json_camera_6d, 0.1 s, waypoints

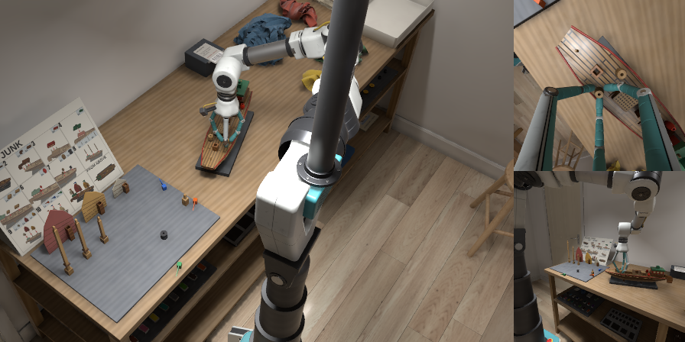R -103 -101 1965, -5 65 76, 1 -76 65, 23, tips 0 -18 199, 16 9 200, -16 9 199. Base. Camera 1524, 5 -65 -76
{"arm": {"position": [-0.103, -0.101, 1.965], "rotation": [-0.999, -0.037, -0.031, 0.009, -0.759, 0.651], "gripper": 0.023, "thumb": [0.000, -0.018, 0.199], "index": [0.016, 0.009, 0.200], "middle": [-0.016, 0.009, 0.199]}, "base": [0.000, 0.000, 0.000]}

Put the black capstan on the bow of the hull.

{"arm": {"position": [-0.102, -0.121, 1.942], "rotation": [-0.999, -0.039, -0.024, 0.014, -0.759, 0.651], "gripper": 0.023, "thumb": [0.000, -0.018, 0.199], "index": [0.015, 0.009, 0.200], "middle": [-0.015, 0.009, 0.199]}, "base": [0.000, 0.000, 0.001]}
